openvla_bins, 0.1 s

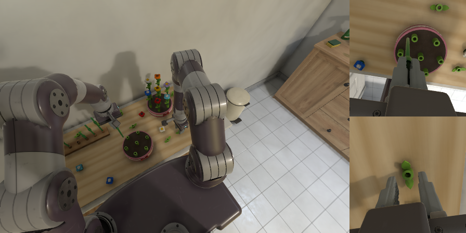R 29 75 925, 0 52 85, 53 72 -45, 32. L -281 39 738, -1 53 85, 86 -43 28, 7. Base. Camera 881, 0 -52 -85

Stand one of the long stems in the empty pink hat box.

128 128 128 128 128 128 87 131 127 130 128 128 128 1 128 128 128
